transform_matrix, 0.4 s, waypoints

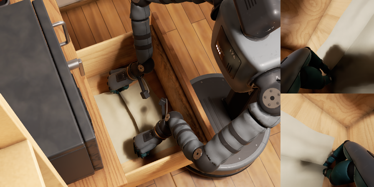R 382 -201 436, -2 -5 -100, 98 -22 -1, 0, tips 11 42 122, 17 53 124, 7 44 64, -10 42 57, -22 41 52. L 379 55 437, 5 25 -97, -98 20 0, 0, tips 15 -39 125, 16 -54 126, 6 -44 74, -10 -40 66, -21 -39 59. Camera 580 446 2126, -15 -33 -93, -93 38 1
right matrix: 0.217 0.976 -0.017 0.382 0.975 -0.218 -0.049 -0.201 -0.052 -0.006 -0.999 0.436; gripper: 0.000; thumb: 0.011 0.042 0.122; index: 0.017 0.053 0.124; middle: 0.007 0.044 0.064; ring: -0.010 0.042 0.057; little: -0.022 0.041 0.052
left matrix: -0.197 -0.979 0.052 0.379 -0.946 0.204 0.253 0.055 -0.259 0.001 -0.966 0.437; gripper: 0.000; thumb: 0.015 -0.039 0.125; index: 0.016 -0.054 0.126; middle: 0.006 -0.044 0.074; ring: -0.010 -0.040 0.066; little: -0.021 -0.039 0.059

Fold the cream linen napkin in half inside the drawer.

right matrix: 0.217 0.976 -0.016 0.381 0.975 -0.218 -0.050 -0.201 -0.052 -0.004 -0.999 0.450; thumb: 0.021 0.080 0.100; index: 0.025 0.016 0.099; middle: 0.007 0.045 0.063; ring: -0.011 0.043 0.056; little: -0.021 0.041 0.052
left matrix: -0.197 -0.979 0.051 0.379 -0.946 0.204 0.254 0.055 -0.259 0.001 -0.966 0.450; thumb: 0.022 -0.084 0.097; index: 0.026 -0.009 0.095; middle: 0.006 -0.044 0.069; ring: -0.010 -0.040 0.062; little: -0.020 -0.040 0.055
